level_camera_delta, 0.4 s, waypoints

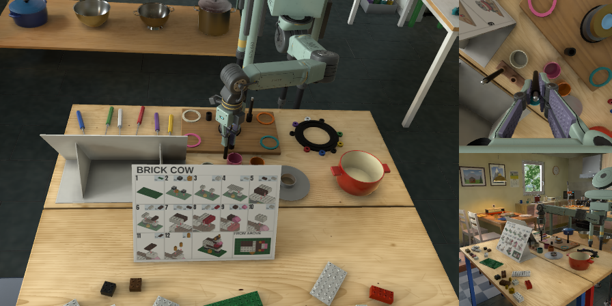R 82 978 1025, -1 100 -1, 67 1 74, 12. Base. Camera 1139, 7 71 70, 100 -9 0

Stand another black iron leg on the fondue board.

R525495601501500500488 B500500500
